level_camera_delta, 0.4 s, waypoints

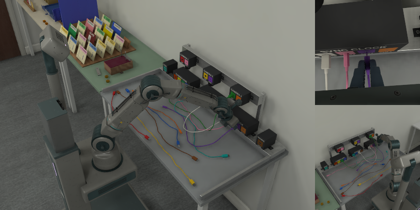R 376 1212 1357, 43 86 29, 55 0 -84, 9. Base. Camera 1279, -1 62 79, 100 2 0

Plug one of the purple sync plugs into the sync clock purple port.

R510502508498499501491 B500500500
